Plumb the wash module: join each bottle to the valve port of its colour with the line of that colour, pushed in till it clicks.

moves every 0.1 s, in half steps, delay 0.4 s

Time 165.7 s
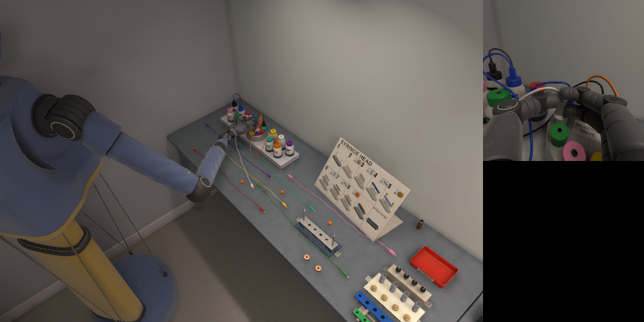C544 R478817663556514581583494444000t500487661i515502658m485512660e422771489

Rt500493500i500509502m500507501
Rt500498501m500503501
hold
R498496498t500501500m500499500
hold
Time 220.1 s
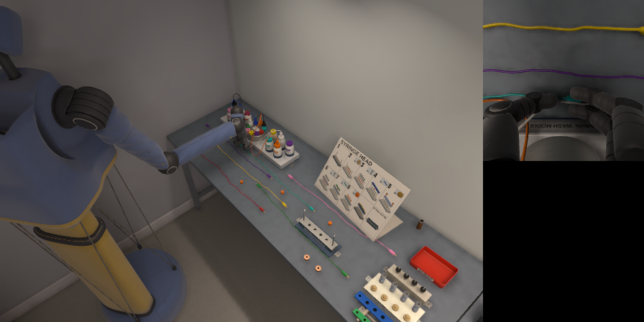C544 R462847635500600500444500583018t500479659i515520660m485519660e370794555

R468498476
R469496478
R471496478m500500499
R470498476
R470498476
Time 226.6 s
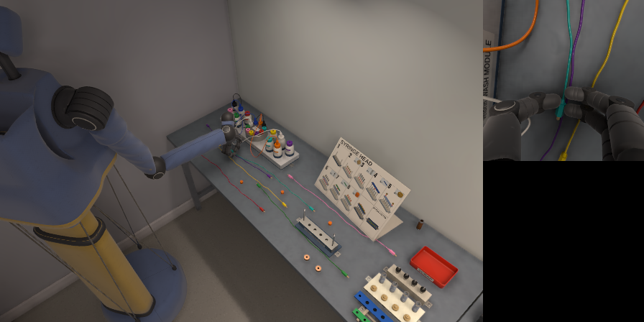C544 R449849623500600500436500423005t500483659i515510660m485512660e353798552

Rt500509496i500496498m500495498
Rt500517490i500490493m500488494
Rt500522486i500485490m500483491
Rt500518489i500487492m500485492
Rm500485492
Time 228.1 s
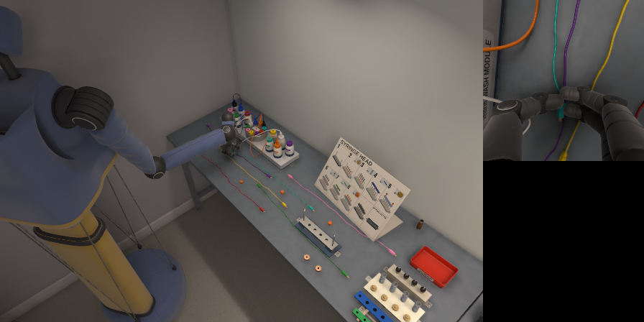C544 R449849623500600500436500423000t500489658i515503659m485511660e353798552

R506430501505530495500t500516489i500487492m500485491
R509426502509542492500t500513492i500489494m500488493
R513432503510546492500t500511493i500491495m500490494
R517442504510548492500t500513492i500489494m500488493
R515448505512548491500t500515490i500488493m500486492e517504482
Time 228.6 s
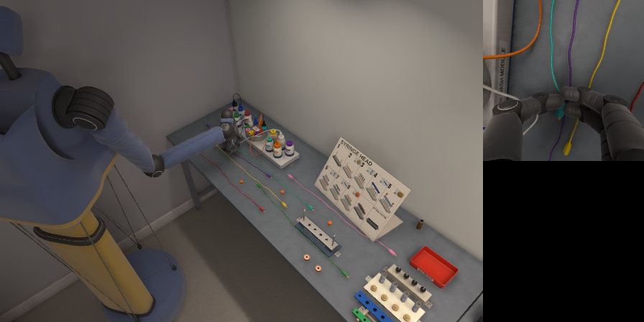C544 R450839624502600502428503431000t500489658i515503659m485510661e350797556

R515454505515548493500t500517489i500486492m500484491e516506478
R514458507515548495500t500519486i500485490m500483489
R513460505515548495500t500521485i500483489m500481488
R513462503518548496500
R515464505520548496500
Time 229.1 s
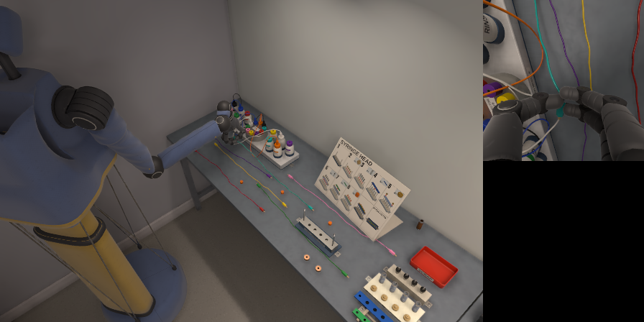C544 R455824626513599510406515470000t500489658i515503659m485510661e351798552

R513468505520548496500
R515468505522548497500m500481487
R513470505524544499500
R513468505524544499500
R513472505522544499500
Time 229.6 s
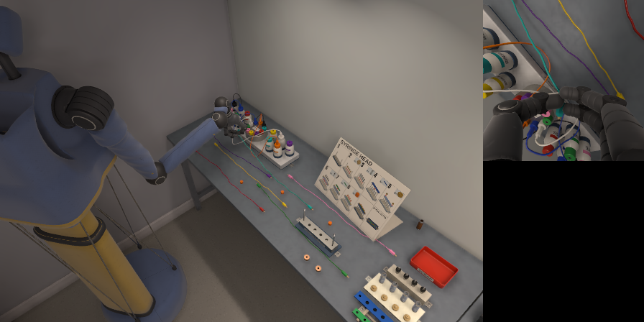C544 R460815628524596517404520518000t500489659i515503659m485510661e357801541

R515472505525546501500
R515474505527544500500
R513474505529544502500
R513476503529542502500
R513476505529542504500
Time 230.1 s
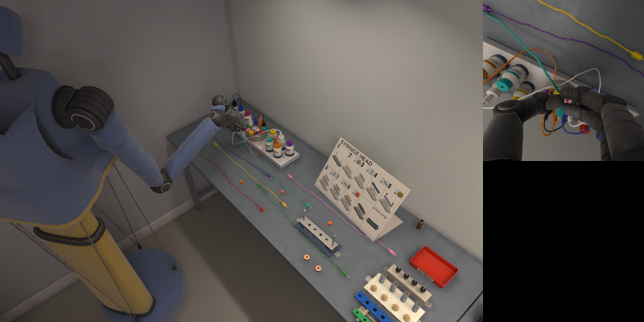C544 R465807630534590526424510564000t500489659i515503659m485510661e365803529

R515478505529542504500
R514478507531540503500
R513478505531540503500
R513478505534538505500
R515480505534538507500
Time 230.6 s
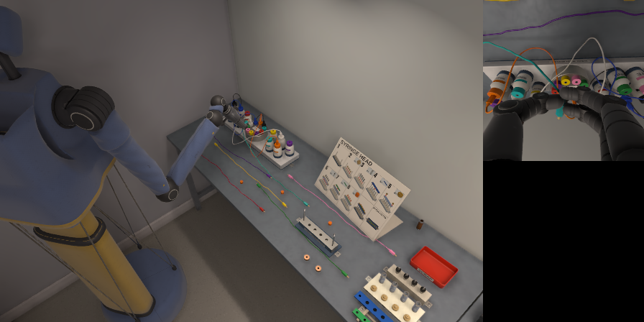C544 R470801632544584533456488589000t500489659i515503659m485510661e376802514

R514482507534538507500
R514482507534536507500
R515484505537536508500
R513486505537534508500
R514484507537534508500
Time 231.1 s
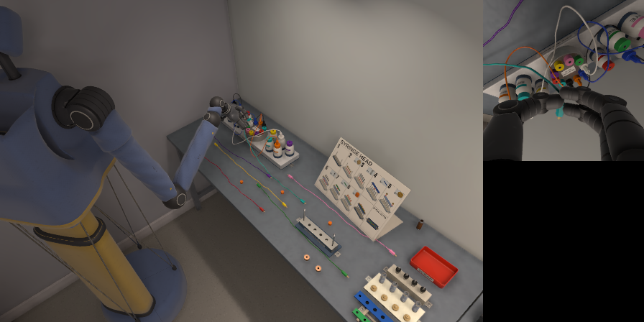C544 R474797635552576539488461591000t500489658i515503660m485510661e388800502

R514484507539534508500
R514488507539532510500
R514490507539532510500
R512488508539530510500
R513488505541528510500
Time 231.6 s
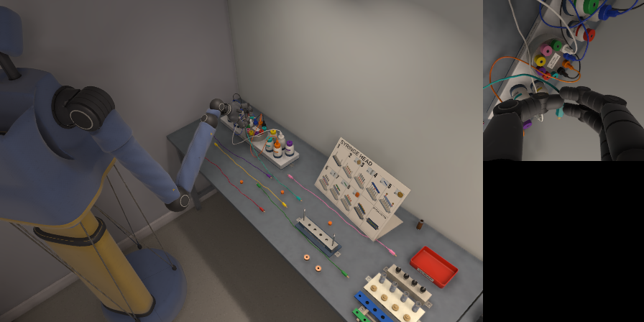C544 R480793637560565546524430568000t500489658i515503660m485510661e390799498

R512492508541528512500e422520546
R512492508541528512500e427514549
R514494507544526513500e425512551
R514496507544526513500e425508553
R514496507544524513500
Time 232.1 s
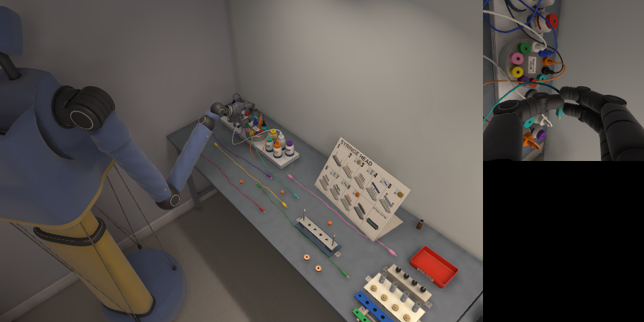C544 R484791639566555551545417533000t500489658i515503660m485510661e372804508

R514498507544522513500
R514500509546520515500
R514502509546520515500
R512504508546518515500
R512506508546516515500
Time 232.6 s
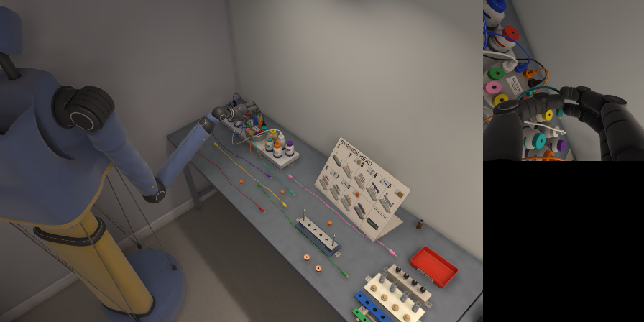C544 R489791642572543555559420486000t500489658i515503659m485510661e353806522

R514510507546516515500
R514512509546514515500t500519486i500484490m500482488
R514520509547512517500t500521484i500483488m500481487
R514526509548512516500t500519486i500484490m500482488
R514532509544510515500t500521484i500483488m500481487
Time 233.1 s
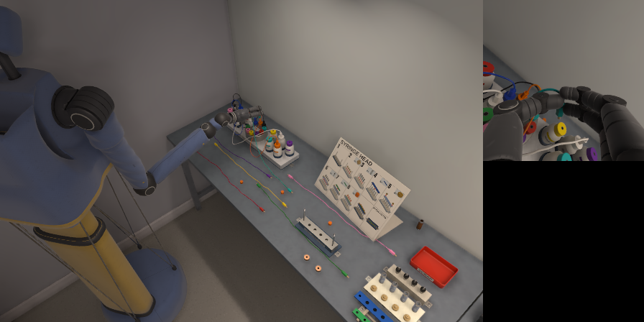C544 R494793645576528558563448443000t500489658i515503659m485510661e340804533

R512542508540508514500
R510544506533506509500t500520486i500484490m500482488
R505548503522502508500i500483489m500482488
R500544502513502505500t500517488i500486491m500485490
R500530498t500514491i500488493m500487492
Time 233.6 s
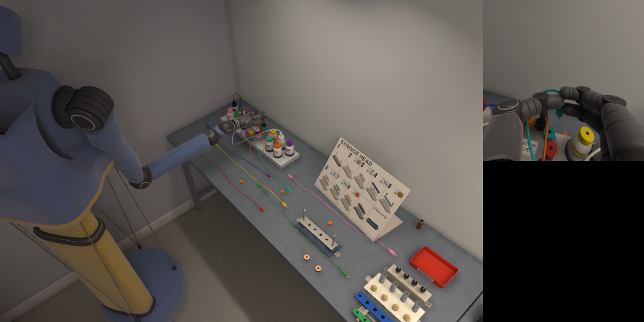C544 R499803648579515560562485423000t500490658i515503659m485509661e335802541

R498516498502500500500t500511493i500491495m500490493
R498504498t500510494m500491494
Ri500492495
hold
hold
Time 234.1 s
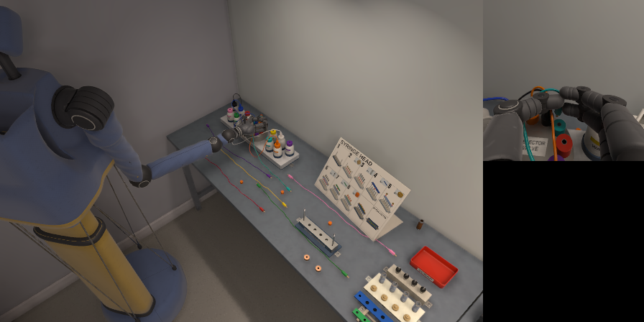C544 R499812648579512560561494421000t500490659i515503660m485509662e335802542

hold
hold
hold
hold
hold
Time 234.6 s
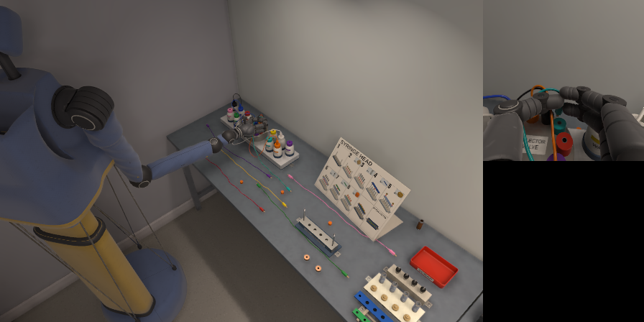C544 R499812648579512560561494421000t500489659i515503660m485509662e335802542

hold
hold
hold
hold
hold
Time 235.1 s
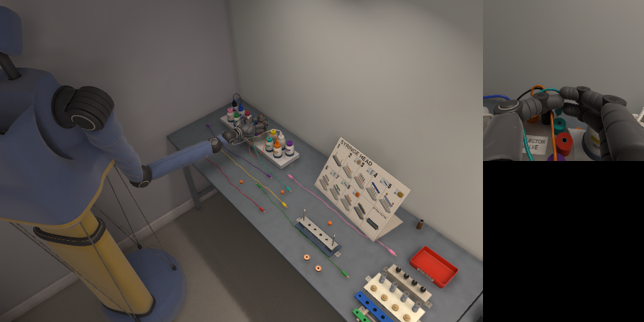C544 R499812648579512560561494421000t500489659i515503660m485509662e335802542

hold
hold
R500498498498500502500
R500502498495500505500
R500504498493500506500
R500502498493500506500
